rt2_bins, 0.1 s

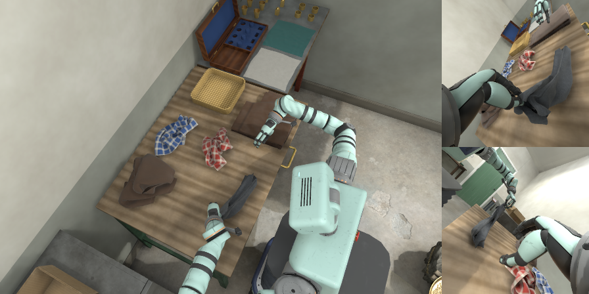R 404 -326 927, 15 55 -82, 22 79 57, 49, tips 13 9 104, 17 70 105, 4 70 105. L 435 56 958, 12 -13 -98, -61 77 -18, 0, tips 11 -30 105, 18 -42 105, 1 -42 105. Base. Camera 185 371 2148, 26 -43 -86, -89 -45 -5

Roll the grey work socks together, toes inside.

0 128 128 128 128 128 128 100 128 128 128 128 128 128 128 128 128 129 133 124 129 129 121 255 128 128 128 128 128 128 128 128 128 128 128 128
